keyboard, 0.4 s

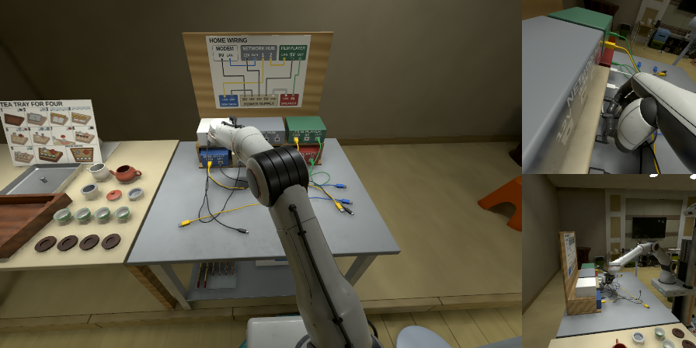R 1 616 750, 3 93 38, 99 1 -12, 0, tips 20 53 153, 26 80 157, 9 64 89, -15 61 80, -31 59 73. Base. Head -2 42. Camera 651, 0 67 74, 100 0 0

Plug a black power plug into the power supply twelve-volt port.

> d1 f3 s5 k1 q2 z2 thumb -2 -8 1 index -2 9 2 little 0 0 1
